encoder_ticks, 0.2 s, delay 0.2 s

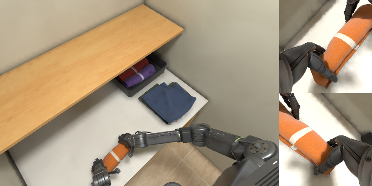R joints 37 14 -65 75 16 -57 54, 532 1 23, -8 8 -99, 99 16 -7, 81, tips 13 -11 103, 17 88 105, 3 90 105, -11 90 102, -24 88 86. L joints 13 20 -23 88 20 -59 13, 518 171 23, -9 -7 -99, -98 17 7, 81, tips 13 11 103, 18 -89 104, 4 -90 106, -11 -90 102, -23 -85 87. Torso joints 841. Base. Camera 257 185 1078, 39 -40 -83, -69 -73 3
2467,2202,1307,2898,2229,1402,2659,81,13,-11,103,17,88,105,3,90,105,-11,90,102,-24,88,86,2190,2271,1791,3047,2279,1376,2195,81,13,11,103,18,-89,104,4,-90,106,-11,-90,102,-23,-85,87,841,0,0,2048

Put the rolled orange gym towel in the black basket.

2465,2201,1307,2892,2226,1407,2660,81,13,-11,103,17,90,104,3,90,106,-11,90,102,-24,88,86,2191,2270,1791,3040,2279,1381,2193,81,13,11,104,18,-89,104,4,-90,105,-11,-90,102,-24,-88,85,841,0,0,2048
